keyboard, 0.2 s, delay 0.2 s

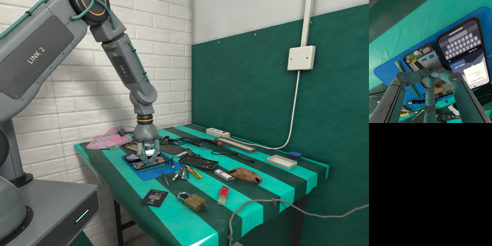R -149 310 703, 0 100 0, 40 0 92, 3, tips 0 -10 146, 8 4 146, -8 4 146. Camera 1077, 0 22 97, 100 1 0

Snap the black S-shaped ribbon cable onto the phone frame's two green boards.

> r18 z3 thumb 0 3 -1 index 0 2 -2
